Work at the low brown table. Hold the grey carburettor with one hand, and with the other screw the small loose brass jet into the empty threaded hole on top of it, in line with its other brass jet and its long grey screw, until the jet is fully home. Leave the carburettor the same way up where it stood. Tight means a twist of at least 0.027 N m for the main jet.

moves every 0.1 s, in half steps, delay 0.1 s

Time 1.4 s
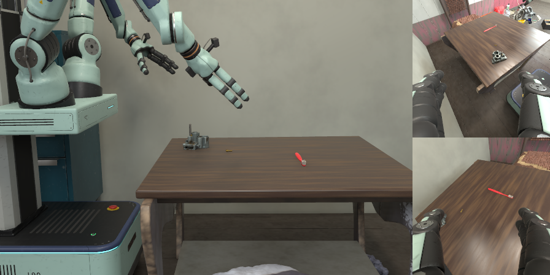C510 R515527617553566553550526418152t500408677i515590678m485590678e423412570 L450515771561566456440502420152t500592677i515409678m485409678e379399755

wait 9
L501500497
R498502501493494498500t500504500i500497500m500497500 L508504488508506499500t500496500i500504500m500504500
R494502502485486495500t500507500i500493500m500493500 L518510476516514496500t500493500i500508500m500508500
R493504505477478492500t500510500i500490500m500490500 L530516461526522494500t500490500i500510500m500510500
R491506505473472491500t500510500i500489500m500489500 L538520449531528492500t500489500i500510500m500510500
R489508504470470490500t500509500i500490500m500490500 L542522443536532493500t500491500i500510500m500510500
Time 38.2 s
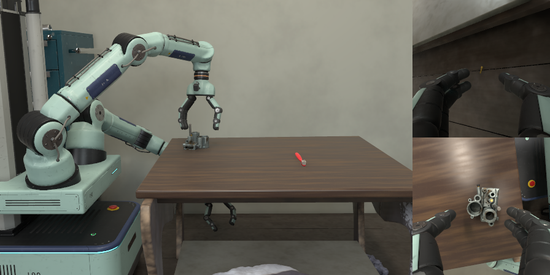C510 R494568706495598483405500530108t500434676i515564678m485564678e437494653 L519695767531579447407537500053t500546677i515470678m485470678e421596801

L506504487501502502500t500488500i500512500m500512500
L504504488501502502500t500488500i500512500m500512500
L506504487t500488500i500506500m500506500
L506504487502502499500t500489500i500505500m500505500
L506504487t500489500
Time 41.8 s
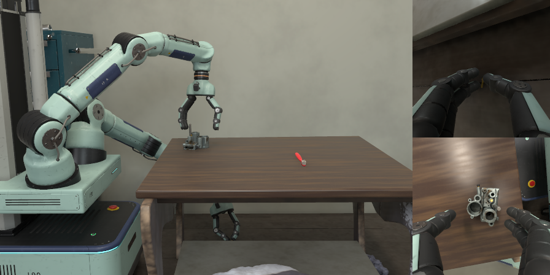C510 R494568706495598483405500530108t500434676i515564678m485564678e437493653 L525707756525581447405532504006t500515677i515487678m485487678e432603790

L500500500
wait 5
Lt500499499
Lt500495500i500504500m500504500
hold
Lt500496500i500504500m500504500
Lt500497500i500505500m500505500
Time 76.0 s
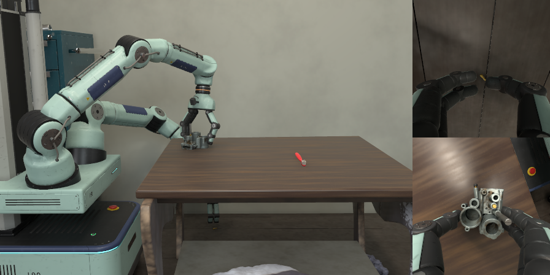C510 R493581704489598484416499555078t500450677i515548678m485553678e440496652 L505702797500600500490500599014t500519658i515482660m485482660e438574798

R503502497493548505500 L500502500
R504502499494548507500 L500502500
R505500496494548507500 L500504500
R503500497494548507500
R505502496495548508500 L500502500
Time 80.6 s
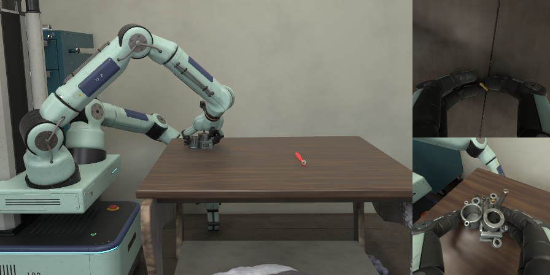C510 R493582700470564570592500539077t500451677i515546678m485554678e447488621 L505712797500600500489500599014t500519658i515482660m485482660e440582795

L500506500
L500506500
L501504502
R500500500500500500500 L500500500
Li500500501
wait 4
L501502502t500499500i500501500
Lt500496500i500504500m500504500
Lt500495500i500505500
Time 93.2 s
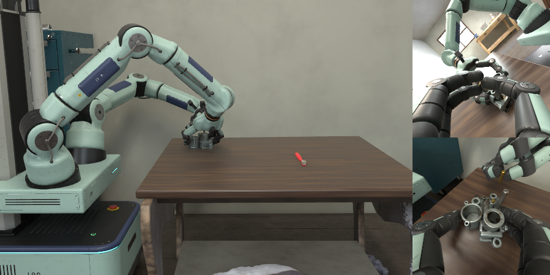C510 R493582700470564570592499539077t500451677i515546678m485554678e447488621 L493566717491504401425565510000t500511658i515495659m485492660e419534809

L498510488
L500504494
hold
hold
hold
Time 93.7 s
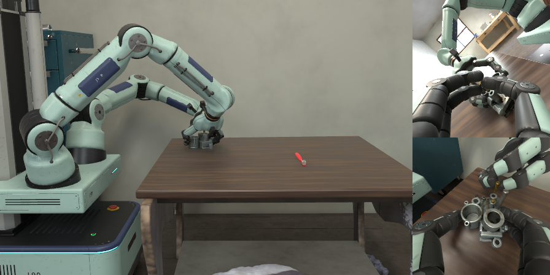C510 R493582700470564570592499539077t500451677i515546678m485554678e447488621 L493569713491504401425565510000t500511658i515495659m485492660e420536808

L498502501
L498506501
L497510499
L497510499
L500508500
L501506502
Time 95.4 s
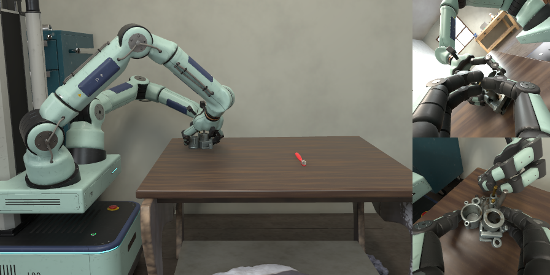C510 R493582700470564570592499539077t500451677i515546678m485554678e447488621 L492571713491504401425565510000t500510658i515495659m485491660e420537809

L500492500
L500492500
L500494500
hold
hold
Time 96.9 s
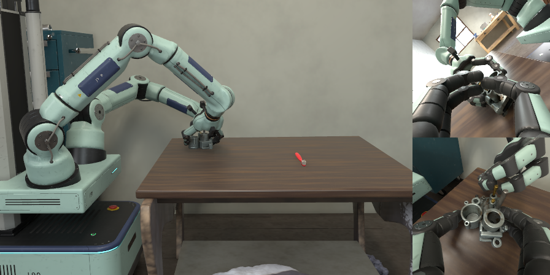C510 R493582700470564570592499539077t500451677i515546678m485554678e447488621 L493571713491504401425565510000t500511658i515495659m485491660e420537809

L500506500
L500504500
L500504500
L500504500
L500504500
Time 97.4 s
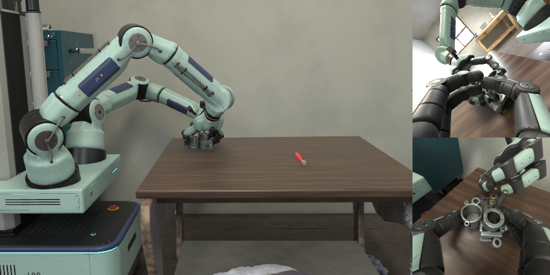C510 R493582700470564570592499539077t500451677i515546678m485554678e447488621 L493572713491504401425565510000t500511658i515495659m485491660e420537809

L500506500
L500506500
L500506500t500498500
L500506500
L500506500
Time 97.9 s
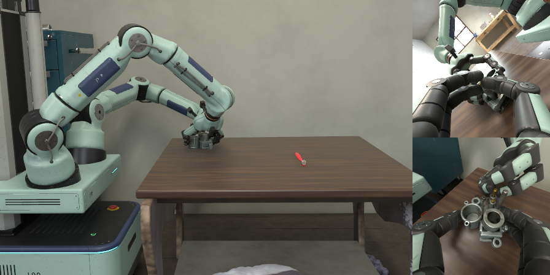C510 R493582700470564570592499539077t500451677i515546678m485554678e447488621 L493573713491504401425565510000t500511658i515495659m485492660e421538809

hold
hold
hold
Rt500514498i500492498m500487500 Lt500499500m500503498
Rt500522496i500485497m500480499 Lt500500499m500501500
Rt500524495i500484497m500479499 Lt500501500i500499500m500499500
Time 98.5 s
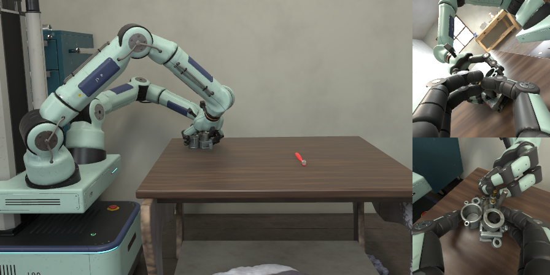C510 R493582700470564570592499539076t500451677i515546678m485554678e447488621 L493574713491504401425565510000t500510659i515495659m485491660e421539809

Rt500526494i500482497m500477498
Lt500501500i500498500m500498500
Lt500502500i500498500m500498500
Lt500506500i500494500m500494500
Lt500510501i500490501m500493500
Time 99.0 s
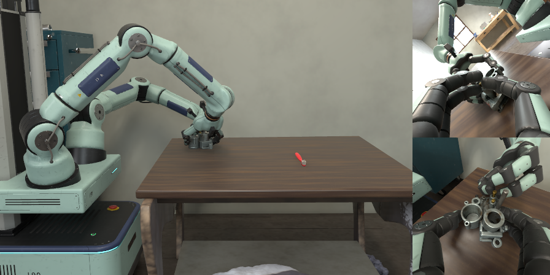C510 R493582700470564570592499539075t500452676i515545678m485553678e447488621 L493574713491504401425565510000t500512659i515494659m485490660e421539809

Lt500510500
Lt500503500i500494501
Lt500498499
hold
Li500499500
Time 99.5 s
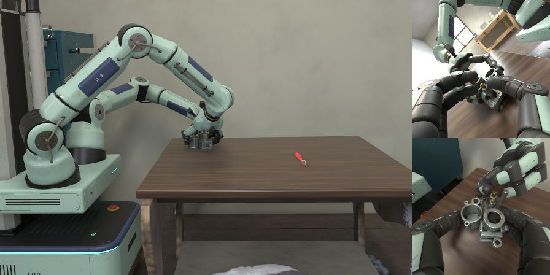C510 R493582700470564570592499539075t500452676i515545678m485553678e447488621 L493574713491504401425565510015t500520659i515484660m485483661e421539809

L500502500
L499496503
L500486506
L501480508509500512500
L501482508522496530500
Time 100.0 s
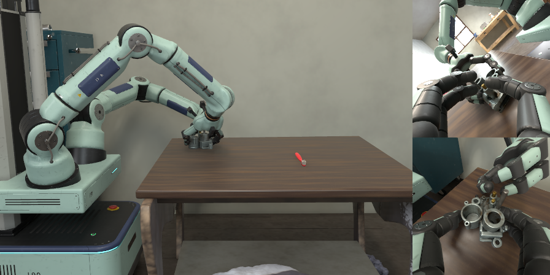C510 R493582700470564570592499539075t500452676i515545678m485553678e447488621 L493572714491505401424565510013t500518658i515483660m485483661e420538809

L500484504535494545500
L499486503539490551500
L499488503540486553500
L497488503542482552500
L496490501541480551500
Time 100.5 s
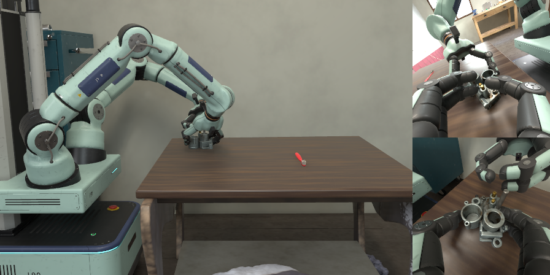C510 R493582700470564570592499539075t500452676i515545678m485553678e447488621 L493570715492531405404523516013t500518658i515483660m485483661e420513800

L494492502540476549500
L494496502540474547500
L493496498541470544500
L492498497540466542500
L493498498539464540500
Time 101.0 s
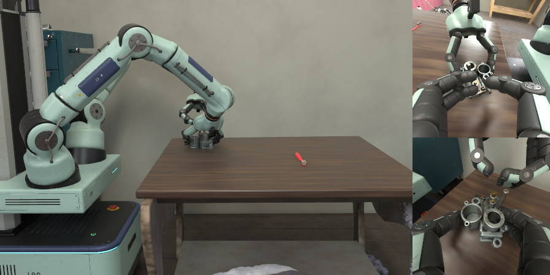C510 R493582700470564570592499539075t500452676i515545678m485553678e447488621 L491569716493560420403479493013t500518658i515483660m485483661e418489783

L493500498541462538500
L494500496540458536500
L496500495539456534500
L498504494538456530500
L500504494535456525500
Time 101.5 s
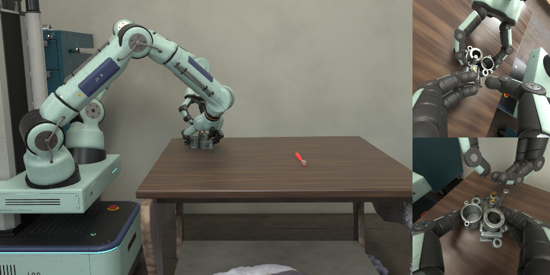C510 R493582700470564570592499539075t500452676i515545678m485553678e447488621 L490570716494582443424459449013t500518658i515483660m485483661e414475769

L502504493534454521500
L502502495535454519500
L504502494534454517500
L503502492533452513500
L503504492532452511500
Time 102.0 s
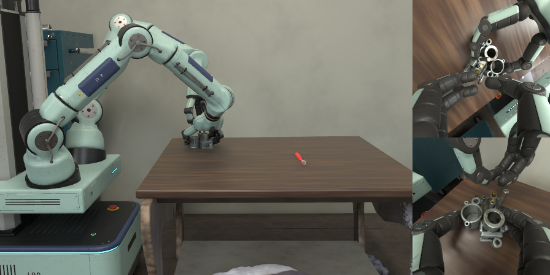C510 R493582700470564570592499539075t500452676i515545678m485553678e447488621 L490571715497595468460470414013t500518658i515483660m485483661e414470759

L503504492533450508500
L503504492533450507500
L503506492531450503500e519498478
L504510494528456500500
L504516494517474500500
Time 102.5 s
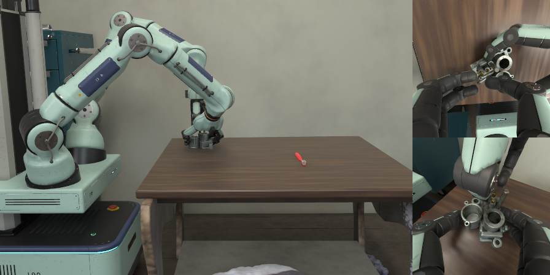C510 R493582700470564570592499539075t500452676i515545678m485553678e447488621 L491573714500600495503495400013t500518658i515483660m485483661e417468752

L503518497
L502512499
L502506499500500500500
hold
L500500500
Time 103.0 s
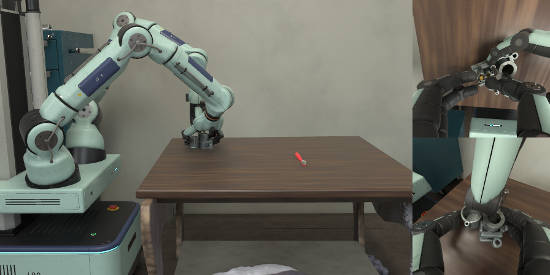C510 R493582700470564570592499539075t500452676i515545678m485553678e447488621 L492576714500600500511500401013t500518658i515483660m485483661e420469751

hold
hold
L499500498i500501500m500501499
L497500497t500496500i500504500m500505499
Lt500495500i500505500
L499498498500502500500i500505500m500505500
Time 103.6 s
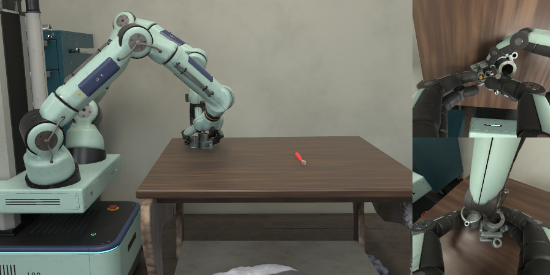C510 R493582700470564570592499539075t500452676i515545678m485553678e447488621 L492576713500600500511500401009t500517658i515485660m485485660e420469751

Lt500496500i500505500m500505500
L500500500500508500500t500497500i500505500m500505500
L501500504500536500500t500497500i500500499m500505500
L501500504500568500500t500496500i500500499
L502500506500584500500t500498498i500504498m500501499
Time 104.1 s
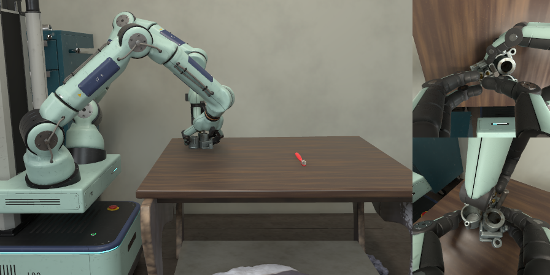C510 R493582700470564570592499539075t500452676i515545678m485553678e447488621 L492575714500600500493500400000t500512659i515488661m485492660e420469751

L502500506500586500500t500495496i500508496m500503497
L502502506500586500500t500491493i500512494m500506495
L503500503500588500500
L505500502500588500500t500490493i500512494m500505498e505510513
L505500502500588500500
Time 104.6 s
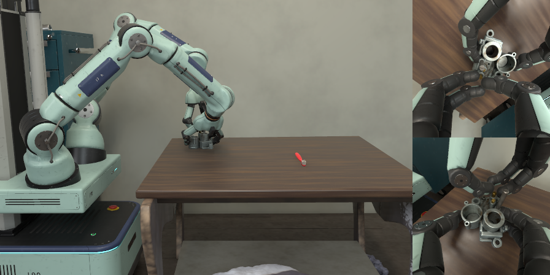C510 R493582700470564570592499539075t500452676i515545678m485553678e447488621 L493575715500600500425500434000t500511658i515488661m485497656e420470753

L505500502500586500500
L505500502500586500500t500489493i500513494
L504500500500576500500
L504500499500546500500
hold
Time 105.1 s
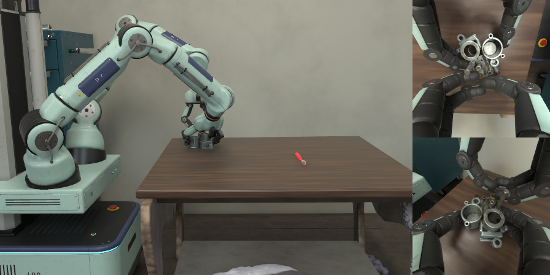C510 R493582700470564570592499539075t500452676i515545678m485553678e447488621 L494575715500600500400500500000t500511659i515488661m485498656e422472755

L499500498500502500500
hold
Lt500490493i500512494m500503499
Lt500495497i500506497m500501499
Lt500501500i500501500m500499500
L499502498500498500500i500499500
L499502498500496500500t500501500m500499500
L498500501500472500500t500502500i500498500m500497500
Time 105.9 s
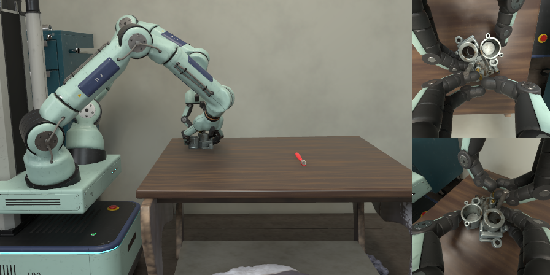C510 R493582700470564570592499539075t500452676i515545678m485553678e447488621 L494576715500600500400500502000t500512659i515488661m485497657e422472755

L496498501500440500500t500505500i500495500m500491502
L496500500500418500500t500506500i500494500m500488503
L495500498500412500500t500505500i500496499m500489503e499496496
L495500498500410500500i500499499
L495500498500410500500
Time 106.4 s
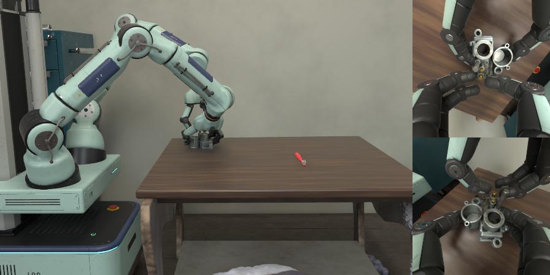C510 R493582700470564570592499539075t500452676i515545678m485553678e447488621 L493576715500600500416500446011t500518659i515482661m485485659e421471754

L496500495500412500500
L496498495500412500500
L498498494500412500500
L498500494500410500500
L500500494500422500500
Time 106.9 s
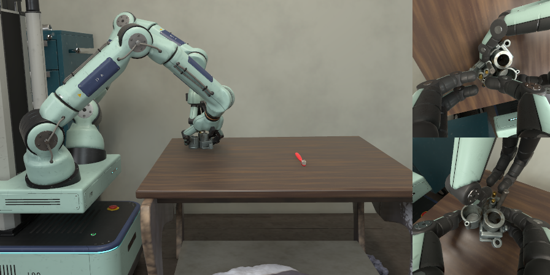C510 R493582700470564570592499539075t500452676i515545678m485553678e447488621 L492576714500600500480500402013t500518659i515483660m485484660e420469751

L499500496500452500500
L499500498500480500500
L500500500
hold
hold
hold
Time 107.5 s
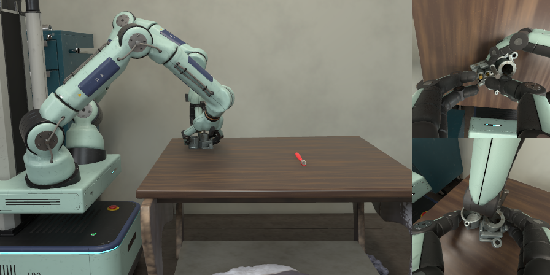C510 R493582700470564570592499539075t500452676i515545678m485553678e447488621 L492576713500600500511500401013t500518659i515483660m485484660e420469750

hold
Lt500496500i500503500m500502500
L501500502t500494500i500505500m500505500
Lt500494500i500505500
L500500500500502500500t500495500i500505500m500505500
Lt500496500i500505500m500505500
L500500500500508500500t500502500i500505500m500505500
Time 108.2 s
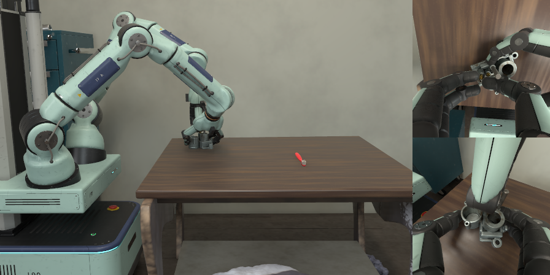C510 R493582700470564570592499539075t500452676i515545678m485553678e447488621 L492576713500600500510500401002t500512659i515488660m485488660e420469750

L500500504500536500500t500499498i500502498m500501499
L500500506500566500500t500495495i500505496m500502497
L501500504500584500500t500490494i500508495m500505496e501506514
L502500506500588500500t500489494i500509495
L504500505500586500500i500510495m500505498
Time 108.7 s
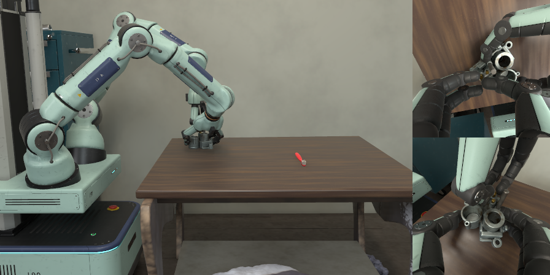C510 R493582700470564570592499539075t500452676i515545678m485553678e447488621 L492576714500600500470500404000t500512658i515488660m485493657e420469752

L504500505500586500500t500489494i500512494m500504499
L506500504500588500500
L506500504500588500500t500489493
L507500502500586500500i500513493
L506500500500586500500
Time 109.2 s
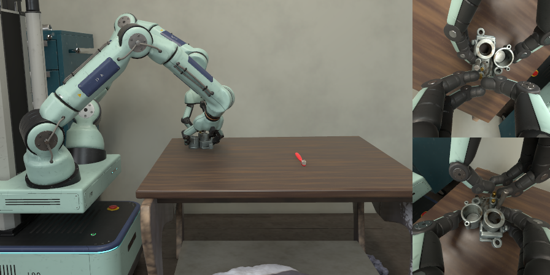C510 R493582700470564571592500539075t500452676i515545678m485553678e447488621 L493576715500600500411500454000t500510659i515488661m485497657e421471754

L506500500500578500500e507510512
L504500499500546500500
L502500499500516500500
hold
hold
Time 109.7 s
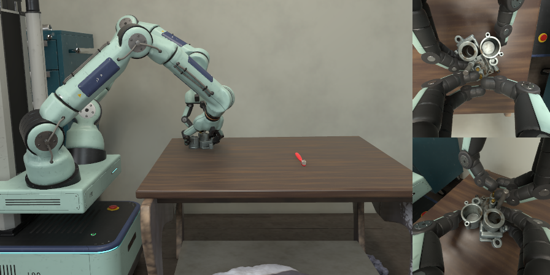C510 R493582700470564570592499539074t500452676i515545678m485553678e447488621 L494576716500600500400500504000t500510659i515488661m485497657e422472756

Lt500493496i500509496
L500500500500498500500t500498499i500502499m500501500
L500500500500496500500t500501500i500499500m500499500
L499500498500490500500
L497500499500462500500t500501500i500498500m500498500
L496500500500432500500t500503500i500497500m500494501
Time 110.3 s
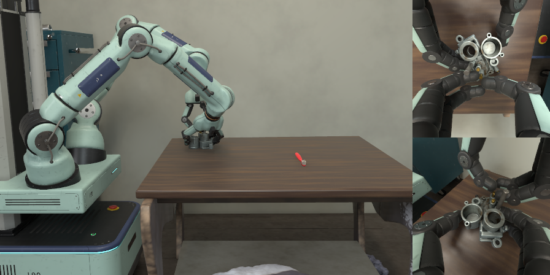C510 R493582700470564571592499539075t500452676i515545678m485553678e447488621 L494576715500600500400500492000t500512659i515487661m485496657e422472755

L495500498500416500500t500506500i500494500m500490502
L495500498500412500500t500507499i500495499m500489502
L494500496500410500500i500497499m500492502
L494500496500410500500t500502500i500500499
L496500495500412500500m500498501
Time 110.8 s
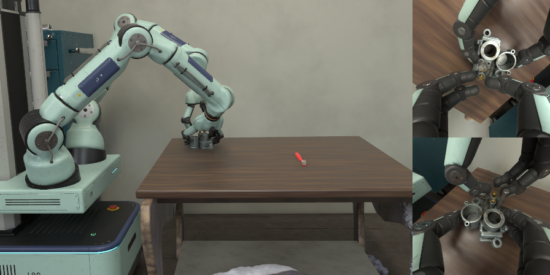C510 R493582700470564570592499539075t500452676i515545678m485553678e447488621 L493576715500600500429500429013t500519658i515482660m485485659e421470753

L496500495499412498500e497496497
L498500494499410498500
L498498494500410500500
L499500496500432500500m500499500
L499500498500462500500
